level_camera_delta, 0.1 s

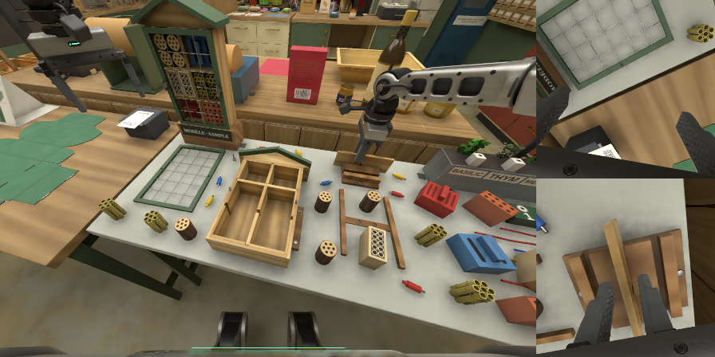R 285 373 430, 0 100 0, 23 0 97, 26. L -362 188 413, 0 100 0, -80 0 -60, 110. Base. Head 0 49. Camera 442, 0 75 66, 100 0 0

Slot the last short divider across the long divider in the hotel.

R500510500500500500500 L500500500 B500500500 E500500
